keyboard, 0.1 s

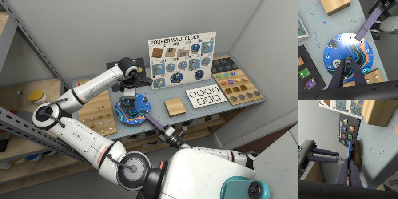R 16 702 328, -72 0 69, 0 100 0, 6. L -63 645 380, 0 100 0, 0 0 -100, 23. Base. Camera 744, 3 85 53, 100 -4 0

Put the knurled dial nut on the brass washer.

R> x6 L> f9 x23
